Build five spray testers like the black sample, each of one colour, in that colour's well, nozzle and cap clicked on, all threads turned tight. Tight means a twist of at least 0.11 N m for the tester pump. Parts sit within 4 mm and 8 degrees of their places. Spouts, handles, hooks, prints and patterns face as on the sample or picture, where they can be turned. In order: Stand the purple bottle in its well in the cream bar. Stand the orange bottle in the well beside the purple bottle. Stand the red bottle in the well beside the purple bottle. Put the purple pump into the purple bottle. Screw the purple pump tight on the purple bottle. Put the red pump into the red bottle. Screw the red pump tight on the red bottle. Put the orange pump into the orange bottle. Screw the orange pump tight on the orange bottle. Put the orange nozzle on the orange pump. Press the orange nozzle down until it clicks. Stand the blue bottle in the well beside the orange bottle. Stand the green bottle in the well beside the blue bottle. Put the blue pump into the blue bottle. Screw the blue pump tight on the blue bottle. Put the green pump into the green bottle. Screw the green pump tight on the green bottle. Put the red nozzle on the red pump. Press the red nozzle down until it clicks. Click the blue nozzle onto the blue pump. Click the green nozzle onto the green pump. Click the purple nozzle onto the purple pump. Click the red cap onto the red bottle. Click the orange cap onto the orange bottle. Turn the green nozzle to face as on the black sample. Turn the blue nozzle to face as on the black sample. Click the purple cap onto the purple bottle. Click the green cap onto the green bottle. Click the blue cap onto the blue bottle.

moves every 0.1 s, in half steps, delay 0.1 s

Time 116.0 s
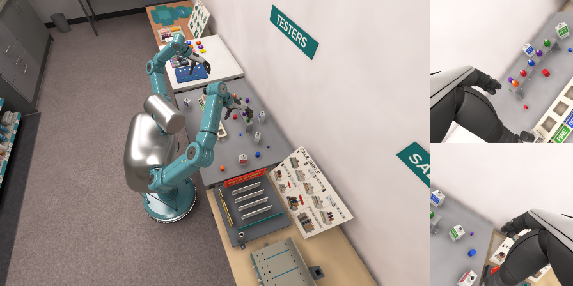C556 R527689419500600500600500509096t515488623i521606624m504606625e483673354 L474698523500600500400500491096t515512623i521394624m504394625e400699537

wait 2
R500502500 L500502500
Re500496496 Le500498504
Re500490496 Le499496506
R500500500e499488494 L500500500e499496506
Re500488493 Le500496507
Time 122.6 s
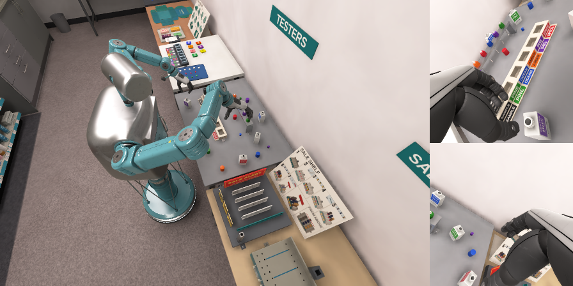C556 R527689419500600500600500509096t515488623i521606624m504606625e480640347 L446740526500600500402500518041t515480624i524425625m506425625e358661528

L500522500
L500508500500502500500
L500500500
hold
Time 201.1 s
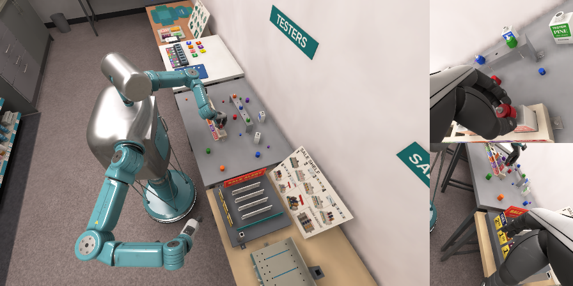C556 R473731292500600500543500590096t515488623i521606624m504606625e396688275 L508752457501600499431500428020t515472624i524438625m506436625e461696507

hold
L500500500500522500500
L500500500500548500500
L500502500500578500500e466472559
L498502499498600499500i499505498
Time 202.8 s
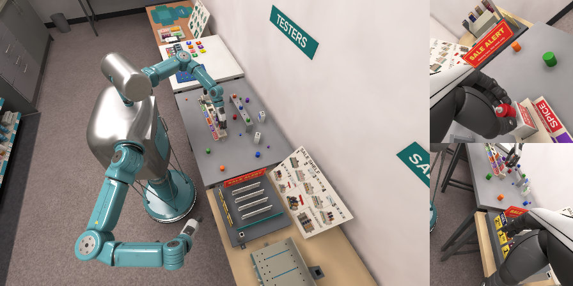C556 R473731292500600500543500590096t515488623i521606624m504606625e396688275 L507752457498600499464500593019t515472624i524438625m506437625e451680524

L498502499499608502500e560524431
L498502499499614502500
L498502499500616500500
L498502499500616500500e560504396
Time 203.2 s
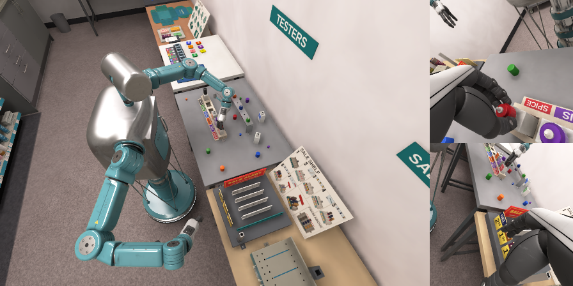C556 R473731292500600500543500590096t515488623i521606624m504606625e396688275 L507752458498600500536501593019t516472624i524438625m506437625e461685511

L498502499502604501500
L500502500502580501500
L499502502503552499500
L499502502503526499500
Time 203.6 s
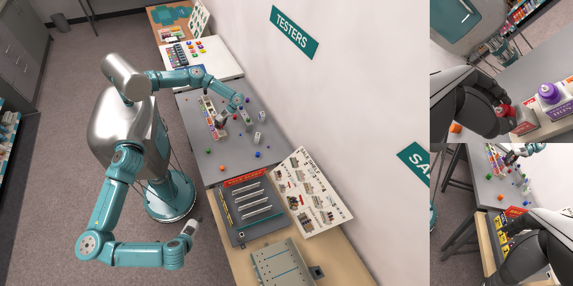C556 R473731292500600500543500590096t515488623i521606624m504606625e396688275 L507752457498600500589502546019t516472624i524438625m506437625e471686493

hold
hold
L498502499502498501500t499490497i499504498m500505498
L498502499500494500500t500496499i500502499m500502499
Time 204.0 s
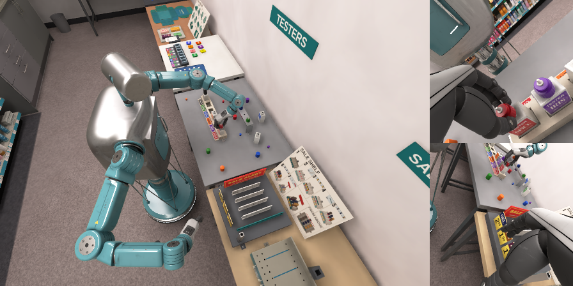C556 R473731292500600500543500590096t515488623i521606624m504606625e396688275 L507752458498600501593501536019t516472624i524438625m506437625e472686490

L500502500500492500500t500501500i500499500m500499500
L500502500500488500500
L500500500500478500500t500501500i500498500m500498500
L500500500500462500500t500502500i500497500m500497500e486496534
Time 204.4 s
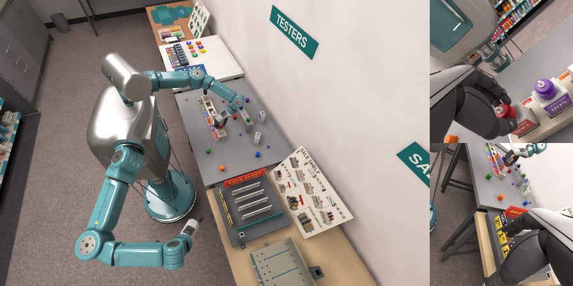C556 R473731292500600500543500590096t515488623i521606624m504606625e396688275 L507753458498600502591501541022t515474624i524437625m506435625e471686492

L500502500501430498500t500505500i500493500m500494500
L501500503501398498500t500506500i500492500m500494500
L501498503498384499500t500503500e439492605
L499498502498382499500
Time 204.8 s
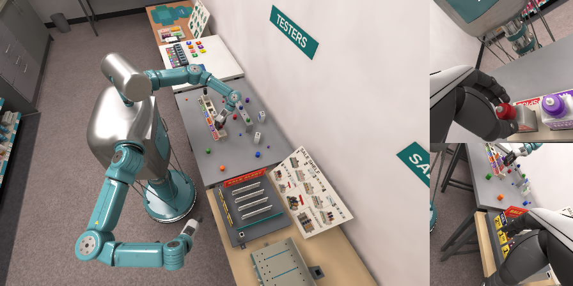C556 R473731292500600500543500590096t515488623i521606624m504606625e396688275 L507753458499600502561499579032t515478624i524431625m506430625e466686504

L500498500498386499500
L500498500499394497500e446466563
L500498500499410497500
L498498499498430499500e478458524
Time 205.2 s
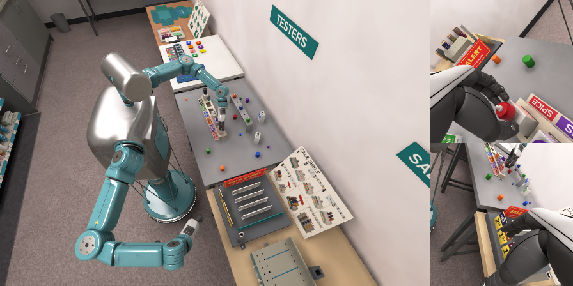C556 R473731292500600500543500590096t515488623i521606624m504606625e396688275 L507753458499600501483499599036t515479624i524428625m506428625e453681522

L498500499498442499500
L500500500500446500500e498458503
L498500499500448500500
L498500499500448500500
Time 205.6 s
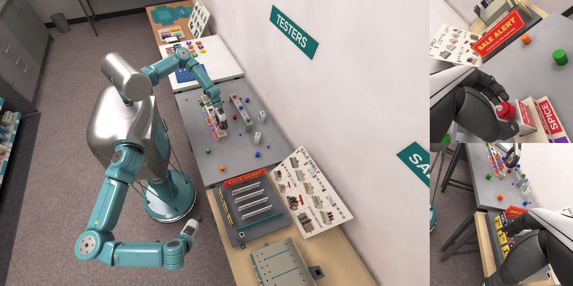C556 R473731292500600500543500590096t515488623i521606624m504606625e396687275 L507753458500600500440499580036t515479624i524428625m506428625e450673525

L500500500500444500500
L502500501500430500500
L503500499501416498500
L503498499501400498500e526538474
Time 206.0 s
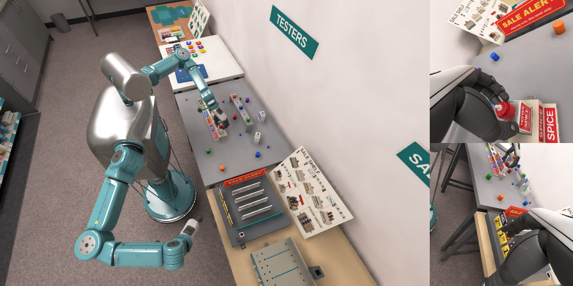C556 R473731292500600500543500590096t515488623i521606624m504606625e396687275 L506753458499600500412499548036t515479624i524428625m506428625e449676526

L503498499499388497500
L503498499501382498500e559534433
L503500499503382499500
L501500498503404499500
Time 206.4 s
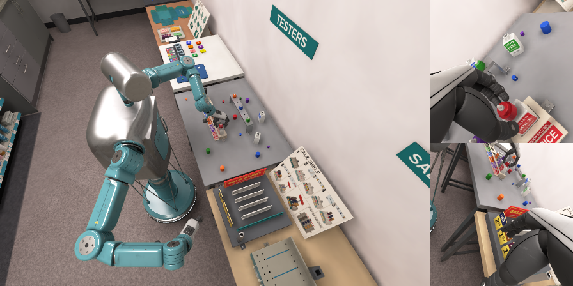C556 R473731292500600500543500590096t515488623i521606624m504606625e396687275 L507752458500600500404500472036t515479624i524428625m506428625e457685517

L498500499502436501500e531518451
L497500501502466501500
L500500500
hold
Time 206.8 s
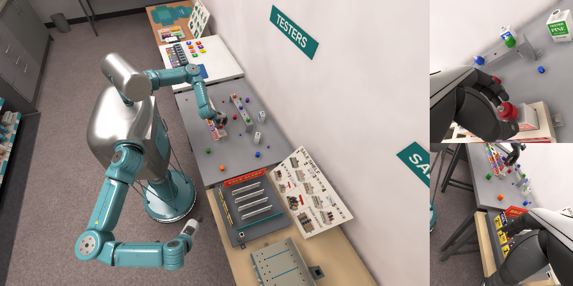C556 R473731292500600500543500590096t515488623i521606624m504606625e396688275 L507752458500600500430500429036t515479624i524428625m506428625e464689506

hold
L500500500500502500500t500499500
L500500500500506500500t500495500i500503500m500504500
L500500500500506500500
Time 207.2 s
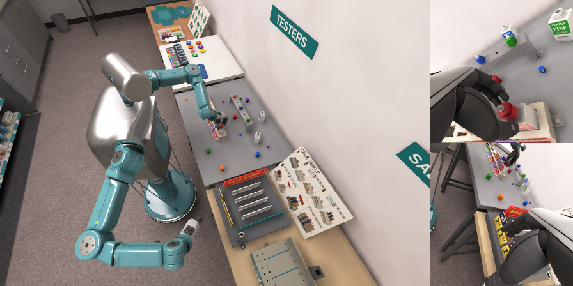C556 R473731292500600500543500590096t515488623i521606624m504606625e396688275 L507752458500600501430500428035t515478624i524428625m506428625e464689506

L500500500500506500500t500495500i500503500m500504500
L500500500500508500500t500496500i500503500m500504500
L500500500500512500500t500496500i500503500m500504500
L500500500500528500500t500496500i500503500m500504500
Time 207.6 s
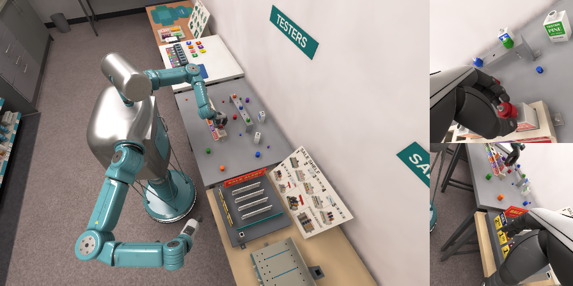C556 R473731292500600500543500590096t515488623i521606624m504606625e396688275 L507752457500600501427501432026t515473624i524432625m506433625e464689507

L500500500500550500500t500499500i500503500m500502500
L499502502499578502500t500501500i500503501m500499500e462474557
L499502502499602502500t500499500i500499501m501500500
L500502500499612502500t500493498i499501499m500503499e444466566
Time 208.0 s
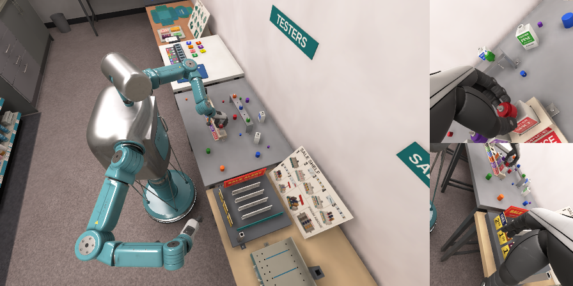C556 R473731292500600500543500590096t515488623i521606624m504606625e396688275 L507752458500600501404500471023t515472625i524435626m506435625e459686514

L498502499499610502500t501486496i499504498m500507498
L498502499497598501500t501483495i499508498m499509497e471458531
L500502500497586501500
L500500500499576502500i499507498m500508497e508446495
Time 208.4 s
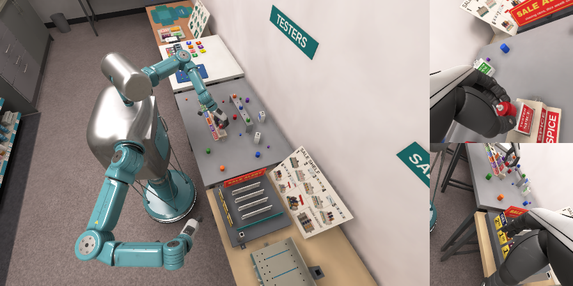C556 R473731292500600500543500590096t515488623i521606624m504606625e396688275 L507753458499600501411499545019t516469624i524435625m506436625e449678525

L500500500500564500500
L502500501498552499500
L503500499500548500500e505508496
L501500498500554500500e499548502
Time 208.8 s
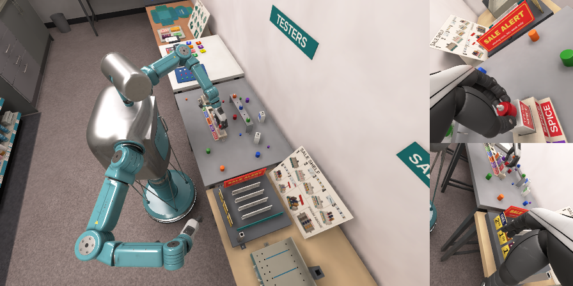C556 R473731292500600500543500590096t515488623i521606624m504606625e396688275 L507753458500600501439499579019t516470624i524435625m506436625e451669524

L498500499499560502500e496562502
L498500499500570500500
L498502499500590500500e528556466
L498502499500608500500
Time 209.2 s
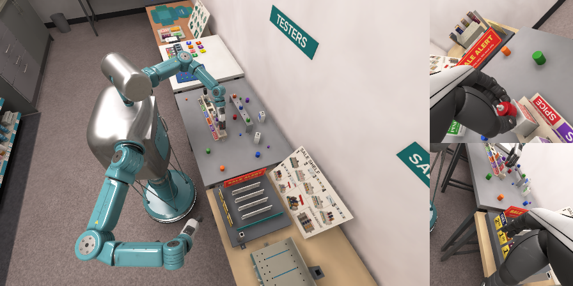C556 R473731292500600500543500590096t515488623i521606624m504606625e396688275 L507753458500600501482499598019t516470624i524435625m506436625e452679523

L498502499499614502500
L500500500500614500500e566510409
L500500500502614501500
L500502500503606499500e554494402
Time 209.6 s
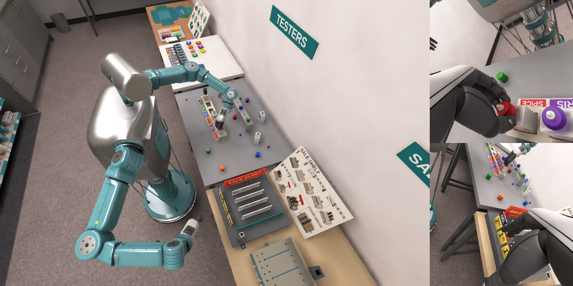C556 R473731292500600500543500590096t515488623i521606624m504606625e396688275 L507753458500600500551500586019t516470624i524435625m506436625e463686509

L500502500503586499500
L499500502503560499500
L499500502503530499500
hold
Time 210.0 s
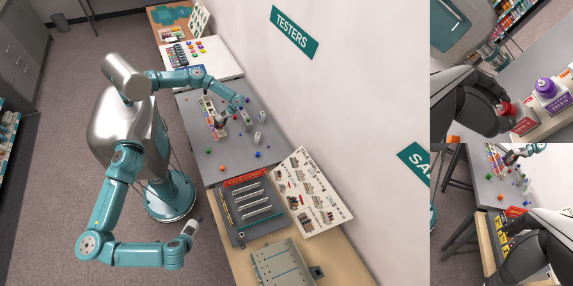C556 R473731292500600500543500590096t515488623i521606624m504606625e396687275 L507753457500600500593500537019t516470624i524435625m506436625e471686493

hold
hold
L502500501502498501500t500487496i499505499m500507497
L500500500500494500500t500495499i500502500m500503499
L500500500500492500500t500501500i500499500m500499500
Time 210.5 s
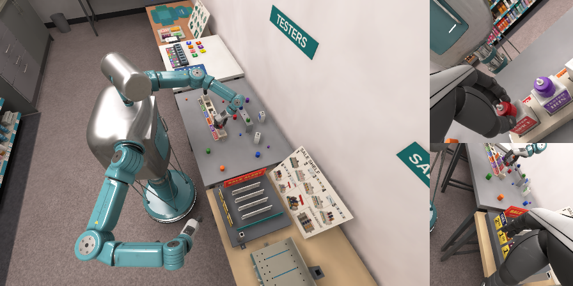C556 R473731292500600500543500590096t515488623i521606624m504606625e396687275 L507753457500600501593500536019t516470624i524435625m506436625e472685491

L499500502500488500500m500499500
L500500500500478500500t500502500i500498500m500498500e496496518
L500500500500462500500t500502500i500498500m500498500
L501500503500430500500t501505500i500495500m500495500
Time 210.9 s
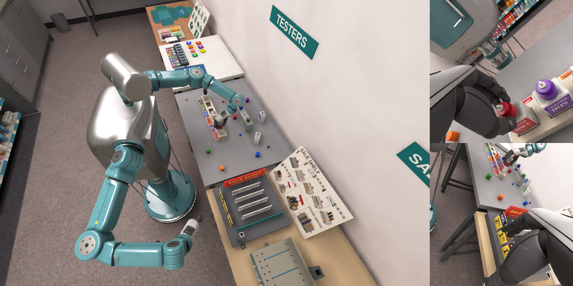C556 R473731292500600500543500590096t515488623i521606624m504606625e396688275 L507753457500600501589500546023t515472624i524434625m506434625e471685494

L499502502500400500500t500506500i500494500m500495500e454496589
L499500502500384500500i500497500
L500498500499382497500m500498500
L500498500499388497500e435478582
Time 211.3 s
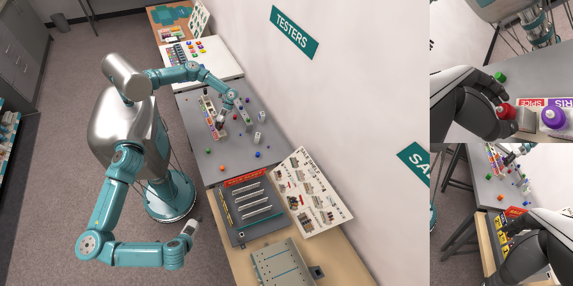C556 R473731292500600500543500590096t515488623i521606624m504606625e396688275 L507753458500600502543498590034t515477624i524428625m506429625e462684510

L500498500498396499500
L502498501498412499500e467458538
L500500500498430499500
L500500500498440499500e491456511
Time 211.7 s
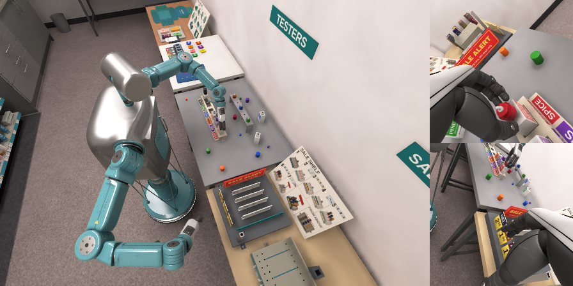C556 R473731292500600500543500590096t515488623i521606624m504606625e396688275 L507753458500600502470498595035t515478624i524429625m506428625e452678523

L498500499498446499500e500456500
L498498499500448500500
L499500497499450502500
L501502498500446500500
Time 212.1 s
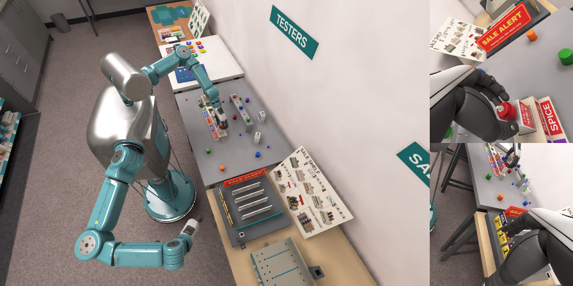C556 R473731292500600500543500590096t515488623i521606624m504606625e396687275 L507753458500600501434499575035t515478624i524429625m506428625e451670524

L502500501500432500500
L502498501501414498500e502544497
L503498502499400497500e522540476
L504498500499390497500
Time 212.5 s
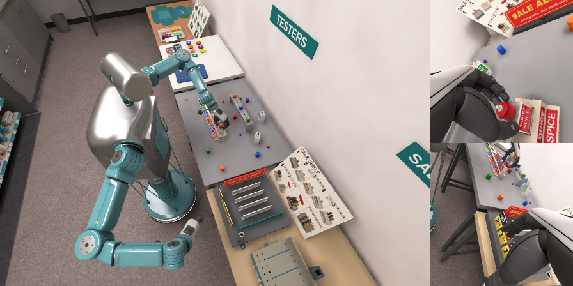C556 R473731292500600500543500590096t515488623i521606624m504606625e396687275 L507753458498600501406498535035t515478624i524429625m506428625e450677525

L503500499501384498500e558534435
L501500498501380498500
L500500500503400499500
L498500499502432501500e533518447
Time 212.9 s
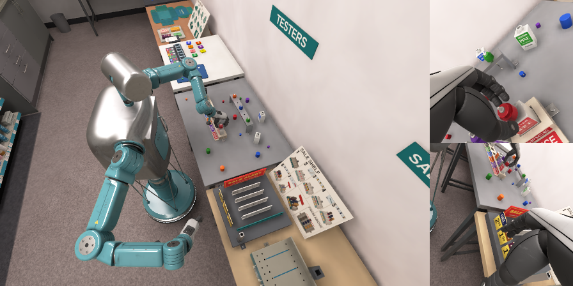C556 R473731292500600500543500590096t515488623i521606624m504606625e396688275 L507752458500600500411500454035t515478624i524429625m506428625e460685513

L498500499502464501500
L500500500
hold
L500502500500500500500
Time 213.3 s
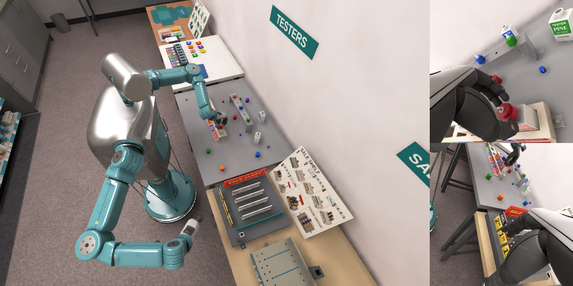C556 R473731292500600500543500590096t515488623i521606624m504606625e396688275 L507752458500600501431500428035t515478624i524429625m506428625e465688506

hold
Lt500499500
L500500500500502500500t500495500i500504500m500505500
L500500500500504500500
L500500500500506500500i500504500m500505500
L500500500500506500500t500496500i500504500m500505500
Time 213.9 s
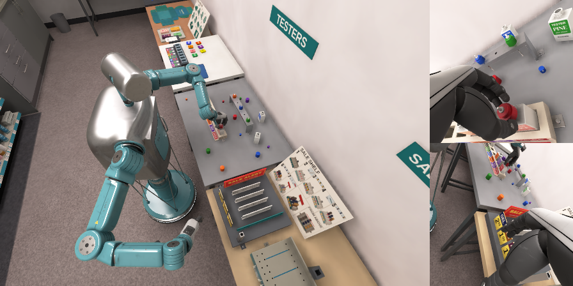C556 R473731292500600500543500590096t515488623i521606624m504606625e396688275 L507753458500600501430500429029t515475624i524431625m506432625e464688506

L500500500500506500500i500504500m500505500
L500500500500508500500t500496500i500504500m500505500
L500500500500524500500t500501500i500504500m500499500
L500500500500548500500t500496499i499501500m500502499
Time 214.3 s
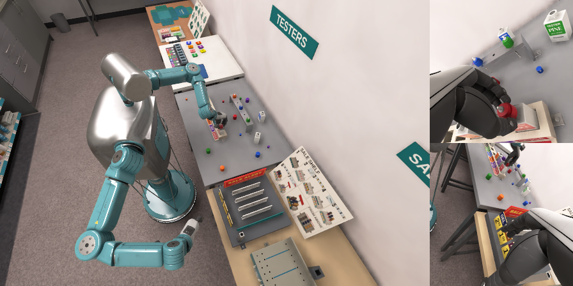C556 R473731292500600500543500590096t515488623i521606624m504606625e396688275 L507753458500600501426500432023t515473625i524435625m506436626e464687507

L499500502499576502500t500490497i499503499m500505498e464476553
L499502502499598502500t501484496i499505498m500508497
L499500502499610502500t501487497m500507498e446462568
L498502499499612502500t500486496i499506498m499507497
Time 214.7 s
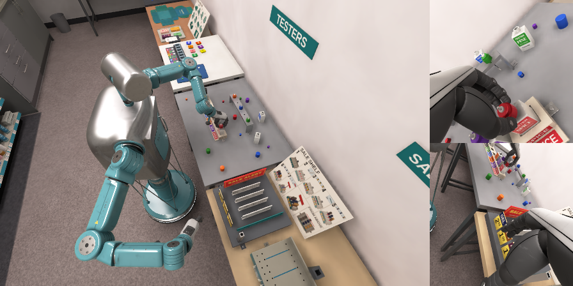C556 R473731292500600500543500590096t515488623i521606624m504606625e396688275 L507753458499600501403500477021t516472624i524436625m507436625e457683517

L498502499497602501500t500485496i499507498m499508497
L500500500497586501500t500484495e486452515
L499500502499574502500i499507498
L500500500500566500500
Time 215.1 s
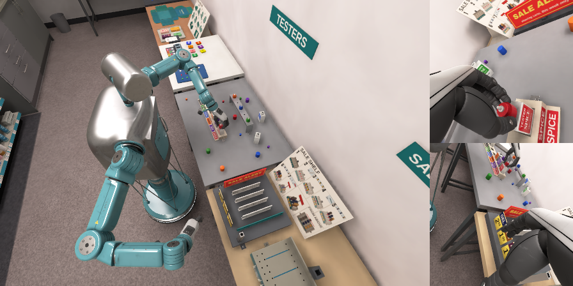C556 R473731292500600500543500590096t515488623i521606624m504606625e396688275 L507753458499600501413499549020t516471624i524436625m506437625e450675525

L502500501498554499500
L503500502500546500500
L503500499500548500500e498536503
L498500499500556500500
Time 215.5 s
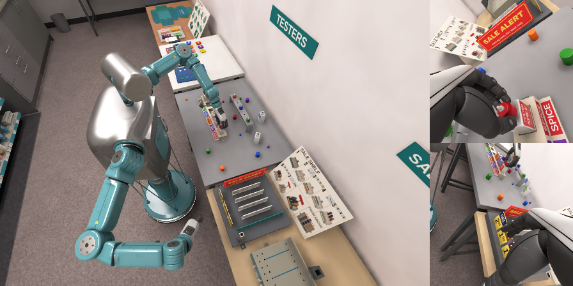C556 R473731292500600500543500590096t515488623i521606624m504606625e396688275 L507753458500600501440499580020t516471624i524436625m506437625e453667522

L497502501499568502500
L500500500501588503500
L498500499500606500500
L498500499498614499500
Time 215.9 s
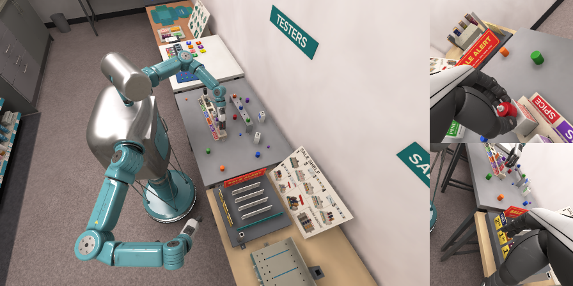C556 R473731292500600500543500590096t515488623i521606624m504606625e396687275 L507753458499600501486499599020t516471624i524436625m506437625e454679521

L500502500500614500500
L500502500502614501500e565510399
L500500500502608501500
L499500502502592501500
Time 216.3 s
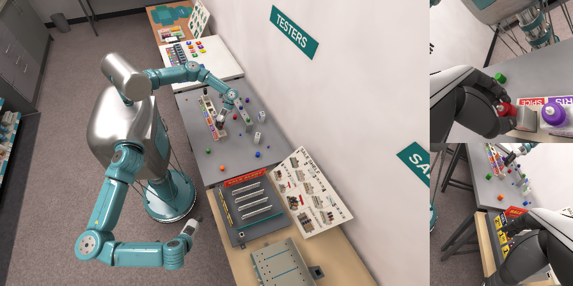C556 R473731292500600500543500590096t515488623i521606624m504606625e396688275 L507753458500600500563500577020t516470624i524436625m506437625e466685504

L499500502503570499500e528492437
L501500503503538499500
Lt499485496i498508498
hold
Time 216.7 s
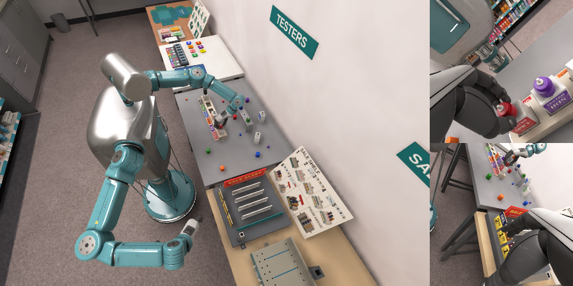C556 R473731292500600500543500590096t515488623i521606624m504606625e396688275 L507753458500600500593500536020t516470624i524436625m506437625e472684491

hold
L500500500501498498500t500490497i499505498m500505498
L500500500500494500500t500497500i500501500m500501500
L500500500500492500500t501500500i500499500m500499500
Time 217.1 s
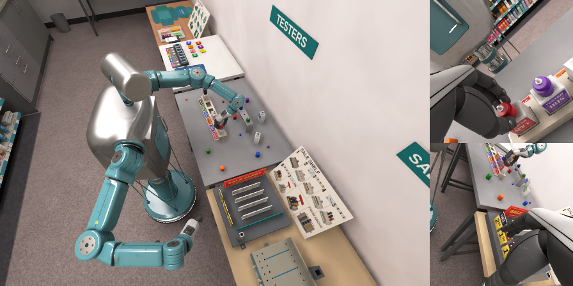C556 R473731292500600500543500590096t515488623i521606624m504606625e396688275 L507753458500600501593500536020t515471624i524436625m506437625e472684491

L499500502500486500500t501501500i500498500m500498500
L499500502500466500500t501501500i500498500m500498500
L500502500500442500500t500502500i500497500m500498500
L500502500501414498500t500505500i500495500m500494500e466494578
